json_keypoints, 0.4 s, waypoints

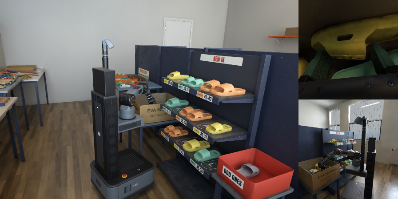R 522 123 616, -22 -76 -61, -95 32 -5, 84. Base. Camera -833 -1420 1375, 60 75 -27, 78 -62 3
{"arm": {"points": [549.0, 214.8, 688.9, 571.5, 107.0, 618.5, 473.4, 139.9, 613.0]}, "base": [0.0, 0.0, 0.000]}

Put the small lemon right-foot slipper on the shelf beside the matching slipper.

{"arm": {"points": [548.4, 214.1, 686.5, 552.1, 112.5, 615.3, 492.0, 132.7, 611.7]}, "base": [-0.1, 0.0, 0.000]}
